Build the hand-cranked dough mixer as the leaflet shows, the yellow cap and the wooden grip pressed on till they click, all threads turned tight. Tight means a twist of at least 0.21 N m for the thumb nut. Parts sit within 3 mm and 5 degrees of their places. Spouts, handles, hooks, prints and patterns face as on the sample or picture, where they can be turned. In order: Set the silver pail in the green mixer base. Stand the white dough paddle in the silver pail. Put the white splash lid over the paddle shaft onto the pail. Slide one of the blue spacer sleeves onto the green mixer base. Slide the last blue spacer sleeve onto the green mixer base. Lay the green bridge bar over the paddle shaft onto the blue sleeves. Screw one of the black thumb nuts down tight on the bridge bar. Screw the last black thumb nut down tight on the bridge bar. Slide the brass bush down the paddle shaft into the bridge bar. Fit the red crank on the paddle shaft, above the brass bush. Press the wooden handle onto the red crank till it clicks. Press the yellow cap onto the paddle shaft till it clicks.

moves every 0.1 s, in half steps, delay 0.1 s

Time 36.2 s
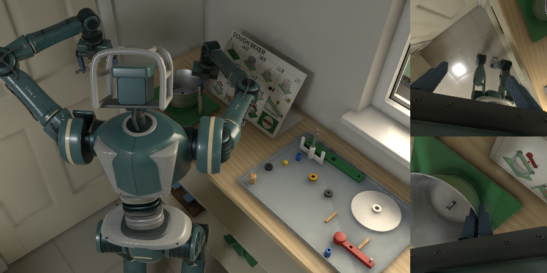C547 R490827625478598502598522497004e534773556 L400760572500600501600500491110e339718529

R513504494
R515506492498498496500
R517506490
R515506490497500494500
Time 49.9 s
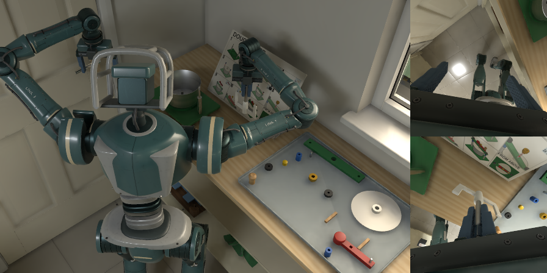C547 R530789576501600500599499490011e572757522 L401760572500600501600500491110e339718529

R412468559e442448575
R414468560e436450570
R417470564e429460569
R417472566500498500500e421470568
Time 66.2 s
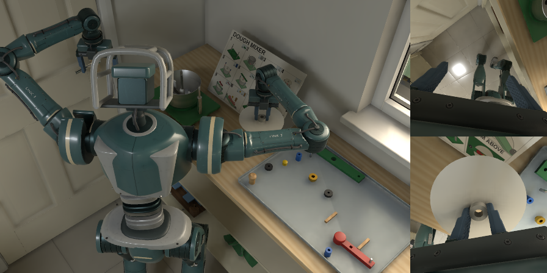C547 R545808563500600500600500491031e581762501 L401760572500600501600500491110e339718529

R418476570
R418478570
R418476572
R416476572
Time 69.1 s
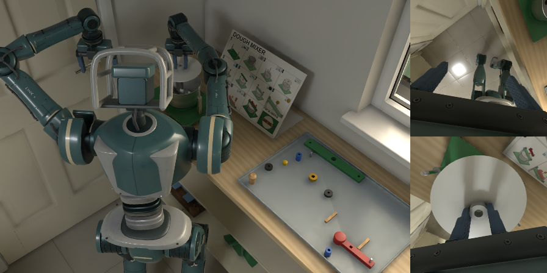C547 R470799625501600498600499491031e505754561 L400760572500600501600500491110e339718529

R500510500
R500510500
R500510500
R500510500
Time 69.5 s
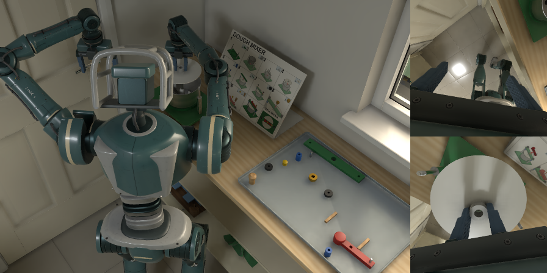C547 R470802625501600498600499491031e506755561 L400760572500600501600500491110e339718529

R500510500
R502510500
R500510500
R500510500
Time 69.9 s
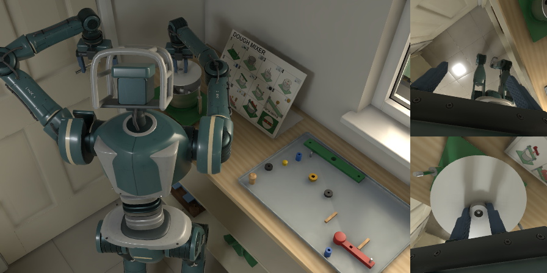C547 R470804625501600498600499491031e506756561 L400760572500600501600500491110e339718529

R500510500
R500510500
R500510500
R500512500
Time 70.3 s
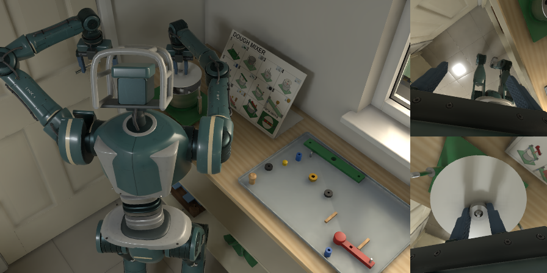C547 R470806626501600498600499491031e507757561 L401760572500600501600500491110e339718529

R500512500
R500510500
R500510500
R500510500
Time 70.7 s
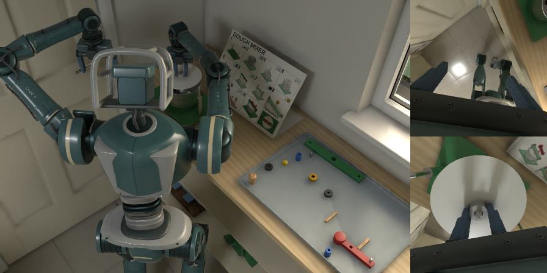C547 R470809626501600498600499491031e507759561 L400760572500600501600500491110e339718529

R500510500
R500510500
R500510500
R500510500
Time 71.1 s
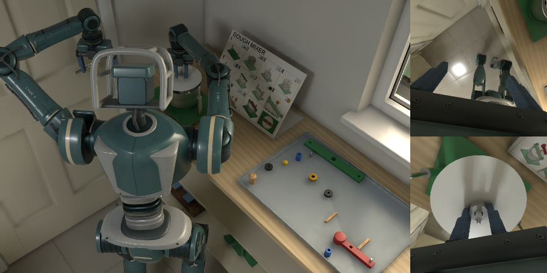C547 R470811626501600498600499491031e507760562 L400760572500600501600500491110e339718529

R498510500
R498510500
R500510500
R500510500
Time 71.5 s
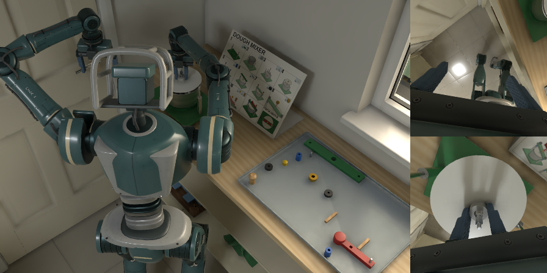C547 R470813626501600498600499491031e507761562 L400760572500600501600500491110e339718529

R500512500
R500510500
R500510500
R500510500
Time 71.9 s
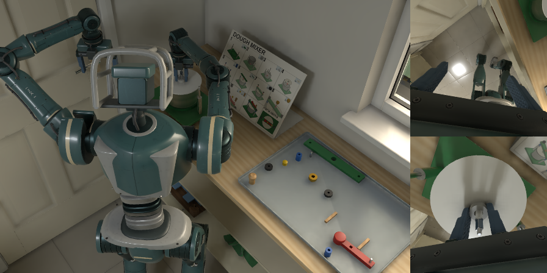C547 R470816626501600498600499491031e507762562 L400760572500600501600500491110e339718529

R500512500
R500516500500500500500
R500500500
hold
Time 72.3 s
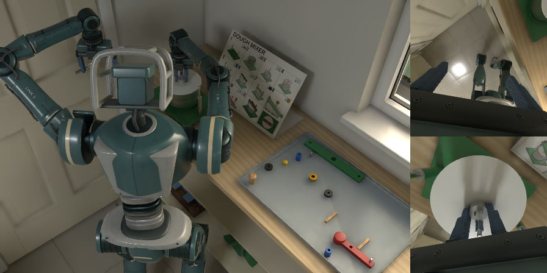C547 R470816626500600499600499492031e507762562 L400760572500600501600500491110e339718529

hold
hold
hold
hold
R500500500500500500513
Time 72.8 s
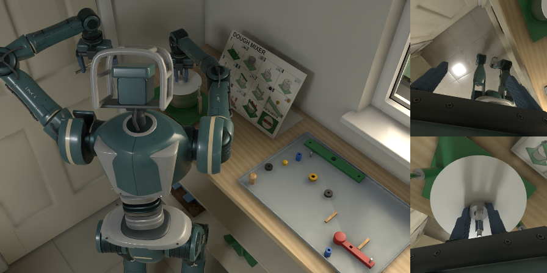C547 R470816626500600499600499491031e508762562 L400760572500600501600500491110e339718529

hold
hold
hold
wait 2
R500480500
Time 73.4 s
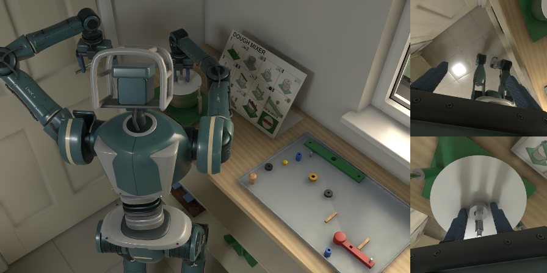C547 R470816626500600499600499491044e508762562 L400760572500600501600500491110e339718529

R500456500
R500432500
R500424498
R505432495
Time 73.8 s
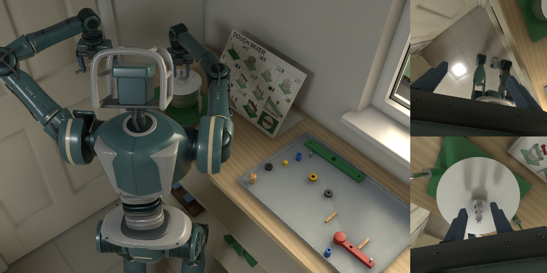C547 R470808626500600499600500491044e507758561 L400760572500600501600500491110e339718529

R513446488
R527470477
R542490463
R560504449
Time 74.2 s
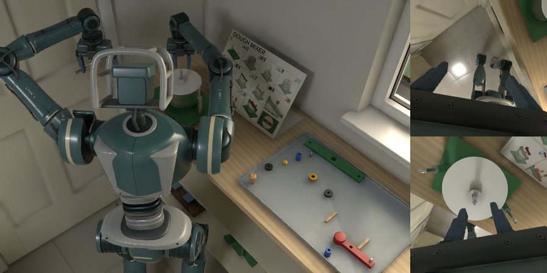C547 R474796622501600499600499492044e517752560 L400760572500600501600500491110e339718529

R573510439500498500500
R581512432
R584512430498498500494
R587514432
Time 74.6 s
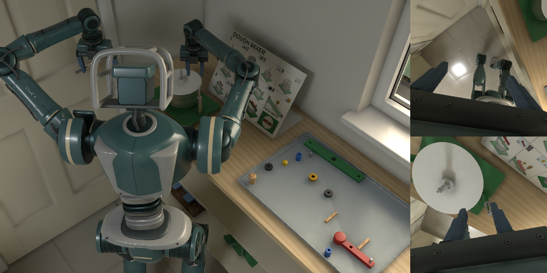C547 R487798611501600500600499492044e535753555 L401760572501600501600500491110e339718529

R587514434498498500500
R589514435
R591514435
R591514437500498500500
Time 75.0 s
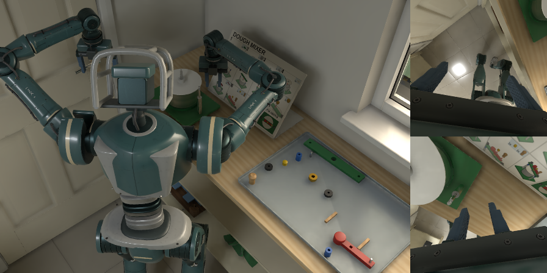C547 R506801597501600499600499494038e556756542 L400760572501600501600500491110e339718529

R592512441
R592512443498498500500
R592512443
R592512443
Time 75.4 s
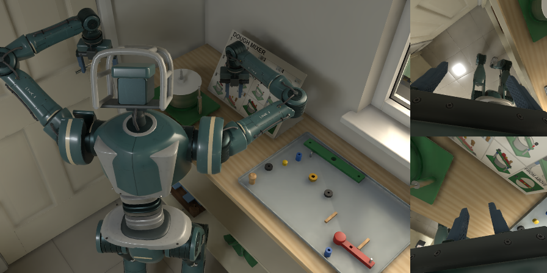C547 R529804582500600499600500495038e574760520 L400760572501600501600500491110e339718529

R596512445500498500500
R596514447
R597514448
R599512450500498498500
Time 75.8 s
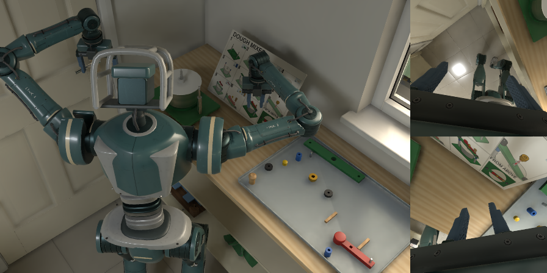C547 R547806572500600500600500496038e580762505 L401760572500600501600500491110e339718529

R599512452
R599514454
R598514456500498500500
R600518456
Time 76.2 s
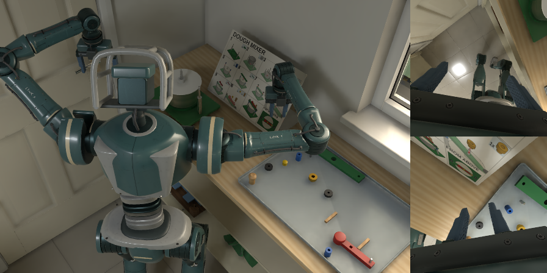C547 R571809561500600500600500497038e583764486 L400760572500600501600500491110e339718529

R600522458500498498500
R598528460
R598532462
R597536465500498500500
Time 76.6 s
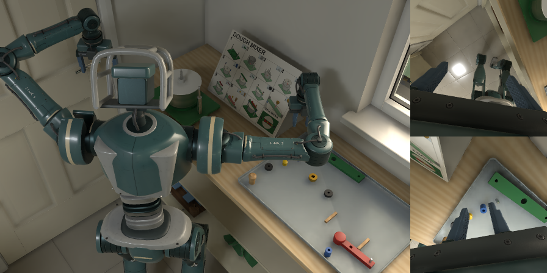C547 R592815552500600500600500498038e582765477 L400760572500600501600500491110e339718529

R595538467
R581538472
R568536476500498498500
R547532485
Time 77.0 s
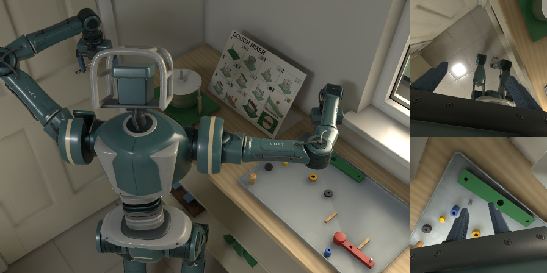C547 R611823546499600500600501499038e582765477 L401760572500600501600500491110e339718529

R527526491
R512516497
hold
hold
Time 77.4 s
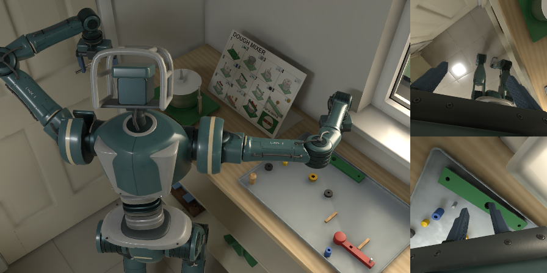C547 R616827544500600500600500500038e582765477 L400760572500600501600500491110e339718529

hold
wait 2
B501504499
B502510497
B503517494
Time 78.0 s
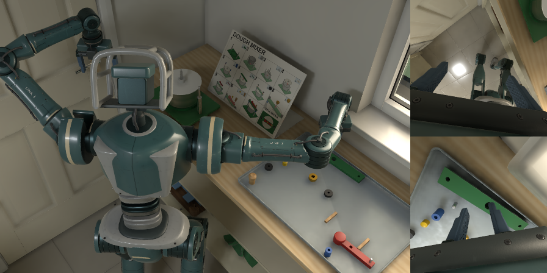C547 R615828544500600500600500500038e581765477 L399760572500600501600500491110e338718530

B503522492
B504528491
R500500500 B505531490
B506534489
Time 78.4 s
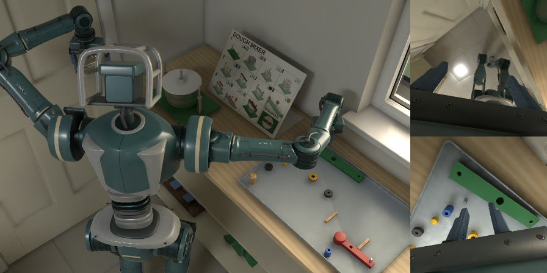C547 R606827543500600500600500497038e570765477 L391760576500600501599500488110e328718536

B506534488
B505533488
B505531489
B505527491
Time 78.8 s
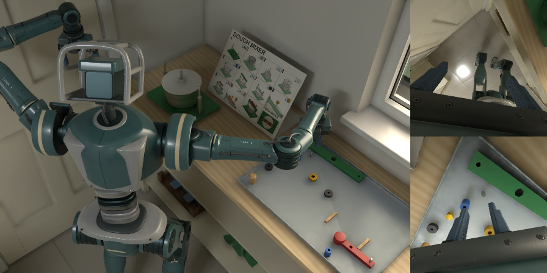C547 R595827541500600500600500494038e559765476 L381760582500600501599500485110e319718542

B504522493
B502516495
B501509497
hold
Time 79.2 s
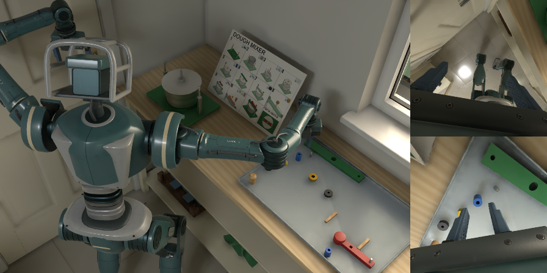C547 R587827540500600500600500492038e548765476 L374760585501600501599499483110e310718548

hold
hold
hold
hold
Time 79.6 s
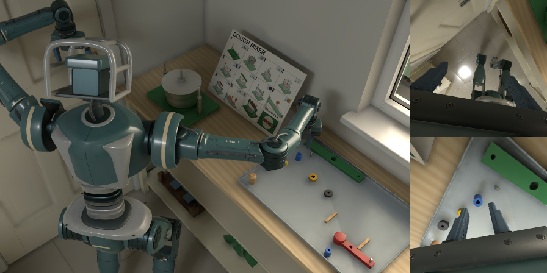C547 R588827540500600500600500492038e548765476 L375760585501600501599500483110e311718548

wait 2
R500502500
R500506500
R500510498
R500512498
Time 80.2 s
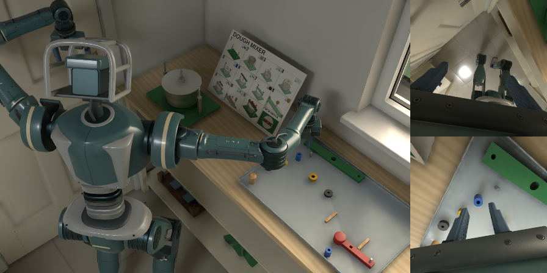C547 R588828540500600500600500492038e548765476 L375760585500600501599500483110e310718548

R498512498
R498512500
R500512500
R500512500
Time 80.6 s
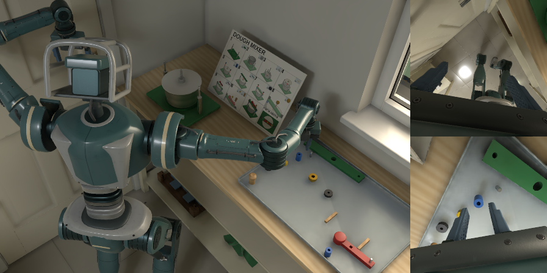C547 R587830540500600500600500492038e548765476 L375760585500600501599500483110e310718548

R500512498
R500510498
R500510498
R500512500
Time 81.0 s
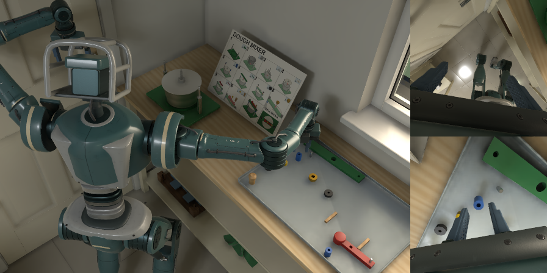C547 R587833540500600500600500492038e548765477 L375760585500600501599500483110e310718548

R498512500
R498512500
R500512498
R500512498
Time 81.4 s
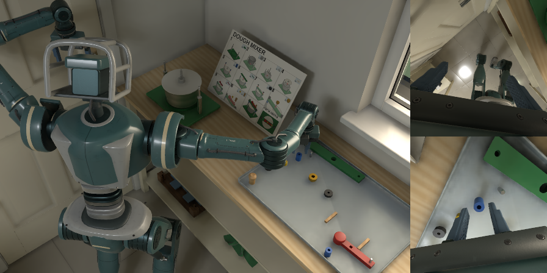C547 R587836540500600500600500492038e548766477 L375760585500600501599500483110e310718548

R500510498
R500510500
R500512500
R500512500
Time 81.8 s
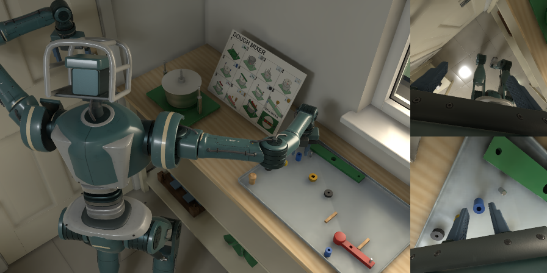C547 R587838540500600500600500492038e548766477 L375760585500600501599500483110e310718548

R500510500
R500512500
R500512500
R500510500
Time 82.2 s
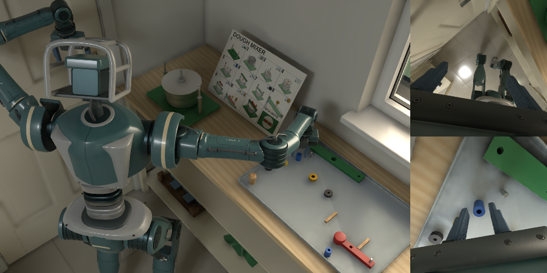C547 R587841540500600500600500492038e548766478 L375760585500600501599500483110e310718548

hold
hold
R500500500500500500462
hold
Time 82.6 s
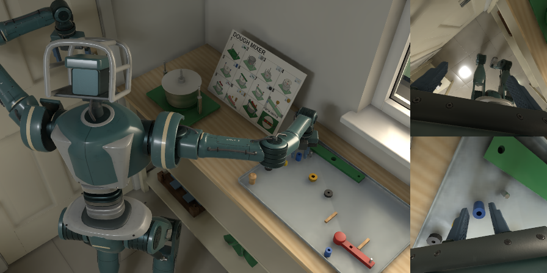C547 R587842539500600500600500492038e548766478 L375760585500600501599500483110e310718548

hold
hold
hold
hold
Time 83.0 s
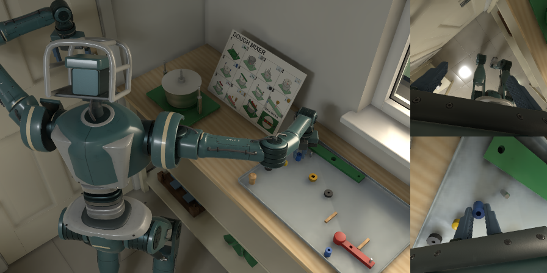C547 R587842539500600500600500492021e548766478 L375760585500600501599500483110e310718548

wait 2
R495480505
R485462510
R464454520
R443456531
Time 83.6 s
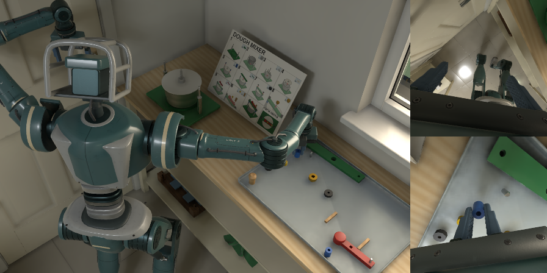C547 R585837541500600500600500492021e548766477 L375760585500600501599500483110e310718548

R426460543
R415464548
R409466551
R411464553
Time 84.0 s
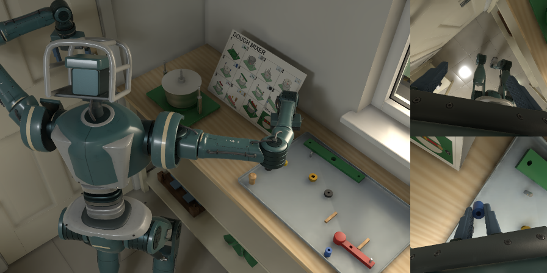C547 R566827551501600500600499492021e548765478 L375760585500600501599500483110e310718548

R412464555
R414466554500500502500
R414466556
R414464556
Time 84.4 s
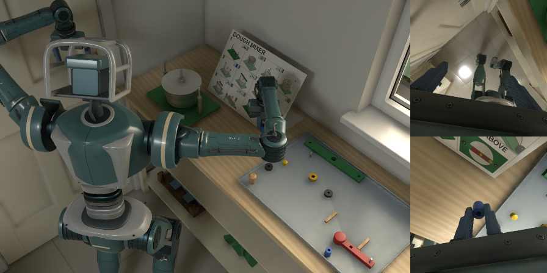C547 R547819562500600500600500492021e549766487 L375760585500600501599500483110e310718548

R412464559e500494566 Le500500500
R416466558
R416466558
R416466558
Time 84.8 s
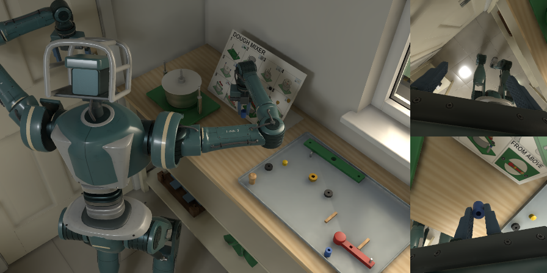C547 R529812575501600500600499492021e548765503 L375760585500600501599500483110e310718548

R418464560
R417464562
R417466562
R420466560e463478581
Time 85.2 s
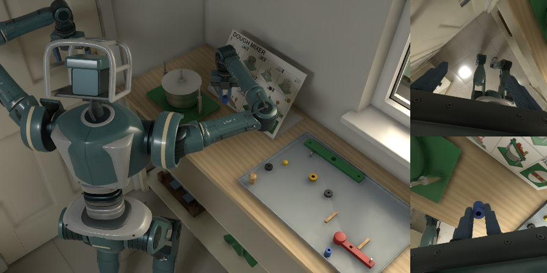C547 R511804587501600499600499492021e542763521 L375760585500600501599500483110e310718548

R422466559
R426468559
R436474552
R449482542
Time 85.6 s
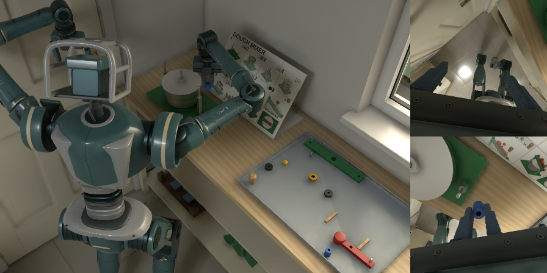C547 R495797599501600499600499492021e533759537 L375760585500600501599500483110e311718547

R467500528
R482514516
R493514507
hold
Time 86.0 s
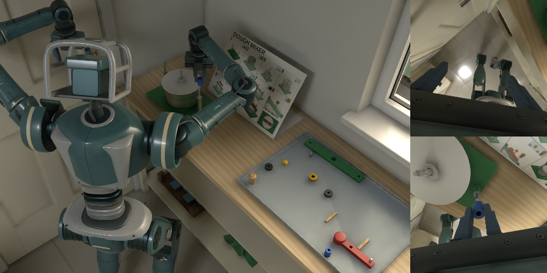C547 R490798603501600500600499492021e529759541 L375760585500600501599500483110e311718547

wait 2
R500502500
R498504500
R496508500
R496510500
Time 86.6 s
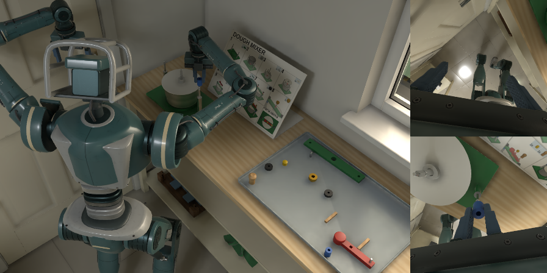C547 R490799603501600500600499492021e529759541 L375760585500600501599500483110e311718547

R498512500
R500512500
R500510500
R500510500
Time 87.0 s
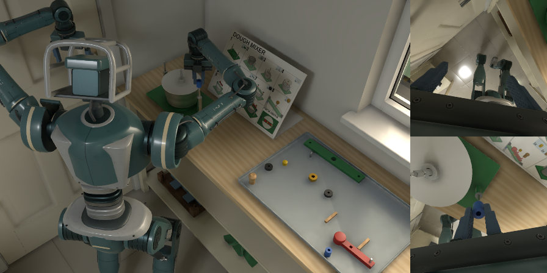C547 R489802603501600500600499492021e529760541 L375760585500600501599500483110e311718547

R500510500
R500512500
R500512500
R500512500
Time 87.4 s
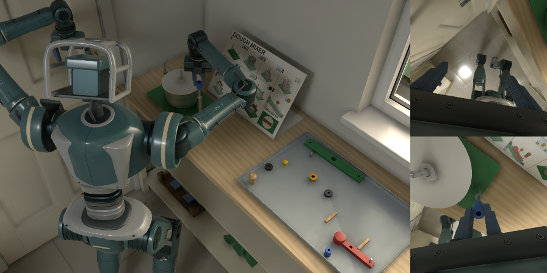C547 R489804603501600500600499492021e529761541 L375760585500600501599500483110e311718547

R500510500
R500510500
R500510500
R500510500
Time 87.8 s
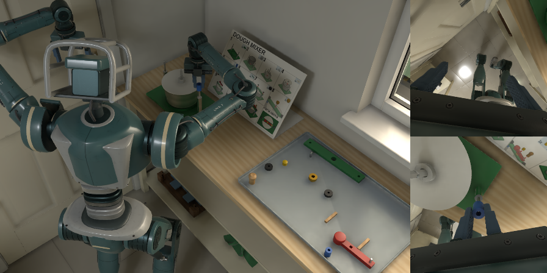C547 R489806604501600500600499492021e529762541 L375760585500600501599500483110e311718547

R500510500
R500512500
R502512500
R502510500
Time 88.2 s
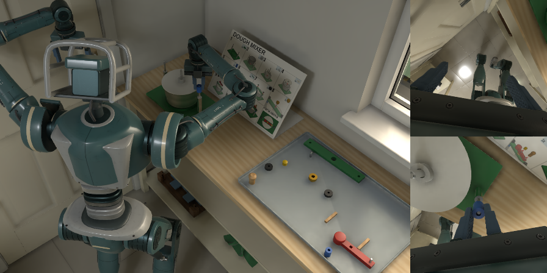C547 R489808604501600500600499492021e529763541 L375760585500600501599500483110e311718547

R500510500
R500510500
R500510500
R500512500
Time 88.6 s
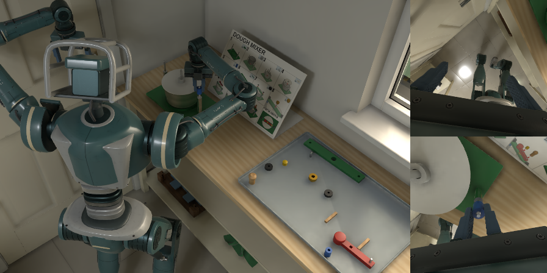C547 R489811604501600500600499492021e530764541 L375760585500600501599500483110e311718547

R500512500
R500512500
R500510498
R500510498
